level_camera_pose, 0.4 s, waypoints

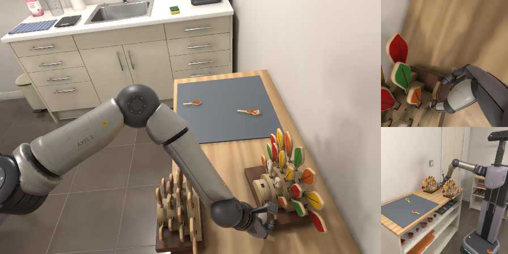R 149 658 353, 62 38 69, 7 84 -53, 26, tips 13 12 105, 12 66 105, 6 37 55, -9 35 50. Base. Camera 712, -7 67 74, 99 11 0
R537665338562538569507584447026t500500500i500500500m500500500r500500500 B500500500

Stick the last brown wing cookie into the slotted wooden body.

R532663335m500499507r500499505
